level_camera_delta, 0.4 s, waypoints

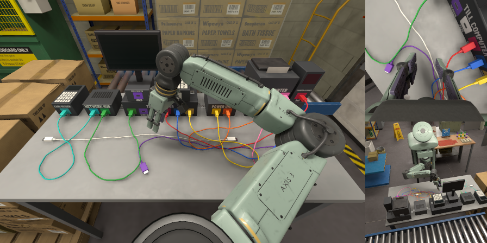R -92 406 403, -28 96 5, 50 10 86, 42. Base. Head 0 45. Camera 496, 0 71 71, 100 0 0

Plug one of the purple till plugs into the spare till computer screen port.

R491499476502448500500 B500500500
